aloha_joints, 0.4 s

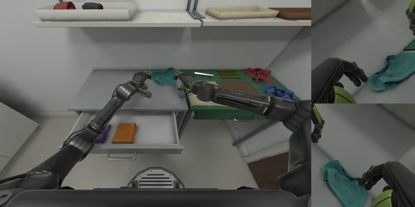R joints 77 50 -94 105 2 -35 86, 611 -138 865, 55 21 -81, 76 28 59, 54, tips 15 12 124, 24 82 125, 6 81 125, -10 40 66, -21 39 60. L joints 37 19 -37 100 9 -48 28, 624 52 861, 57 -20 -80, -75 28 -60, 52, tips 15 -14 124, 24 -81 125, 6 -82 125, -10 -40 66, -22 -39 59. Torso joints 316. Base. Head 0 50. Camera 100 -1 1281, 64 0 -77, 0 -100 0
[0.642, 0.338, -0.652, 1.739, 0.150, -0.829, 0.493, 0.54, 0.015, -0.014, 0.124, 0.024, -0.081, 0.125, 0.006, -0.082, 0.125, -0.010, -0.040, 0.066, -0.022, -0.039, 0.059, 1.347, 0.871, -1.644, 1.832, 0.029, -0.619, 1.495, 0.57, 0.015, 0.012, 0.124, 0.024, 0.082, 0.125, 0.006, 0.081, 0.125, -0.010, 0.040, 0.066, -0.021, 0.039, 0.060, 0.316, 0.000, 0.000, 0.000, 0.000, 0.870]

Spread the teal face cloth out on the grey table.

[0.730, 0.263, -0.684, 1.528, 0.181, -0.696, 0.449, 0.54, 0.015, -0.013, 0.124, 0.024, -0.080, 0.125, 0.006, -0.080, 0.125, -0.010, -0.040, 0.067, -0.021, -0.039, 0.059, 1.332, 0.807, -1.625, 1.662, 0.017, -0.479, 1.490, 0.55, 0.015, 0.013, 0.124, 0.024, 0.081, 0.125, 0.006, 0.080, 0.125, -0.010, 0.040, 0.067, -0.021, 0.040, 0.060, 0.317, 0.000, 0.000, 0.000, 0.000, 0.870]
